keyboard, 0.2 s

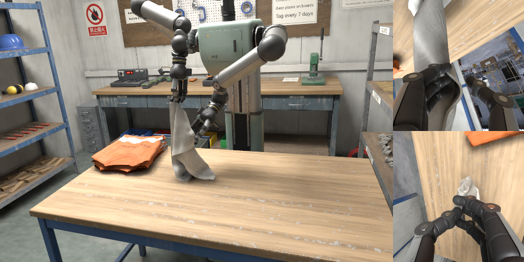R -108 295 1269, -15 95 -27, 26 30 92, 0, tips 0 -3 142, 23 0 143, 0 14 149, -23 0 143. L -42 457 1219, -54 58 -61, 48 -38 -79, 25, tips 0 22 145, 23 -20 146, 0 -20 147, -23 -20 147. Base. Camera 1449, -3 33 94, 100 8 0

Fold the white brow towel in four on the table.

L> d2 w1 z11 thumb 0 3 0 index 0 -4 0 middle 0 -3 0 ring 0 -4 0
